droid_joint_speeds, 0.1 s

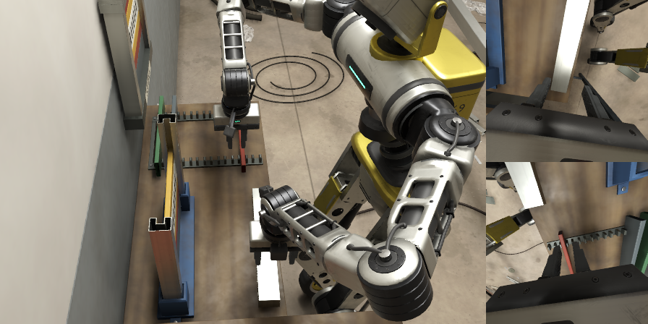R joints 87 52 -110 129 -106 79 1, 312 -198 864, -2 -8 -100, 98 -20 0, 23. L joints 94 50 -120 126 79 -61 154, 321 161 857, -3 -12 -99, -97 23 0, 61. Torso joints 424. Base. Camera 548 744 1790, -18 -67 -72, -97 26 0

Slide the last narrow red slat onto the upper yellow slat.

[-0.26, 0.74, -0.30, 0.13, -0.55, -0.30, -0.43, 0.79, 0.00, 0.00, 0.00, 0.00, 0.00, 0.00, 0.00, 0.45, 0.000, 0.000, 0.000, 0.00]
